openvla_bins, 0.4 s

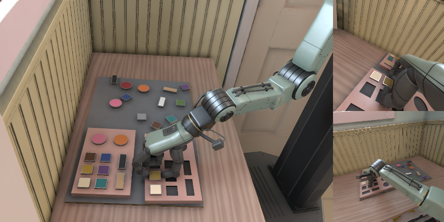R -32 179 829, -21 87 44, -97 -13 -20, 22, tips 23 28 129, 23 84 131, 8 53 79, -14 50 70. Camera 706, 9 -75 -65

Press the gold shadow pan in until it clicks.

138 122 124 151 143 114 48 128 128 128 128 128 128 128 128 131 128 127 131
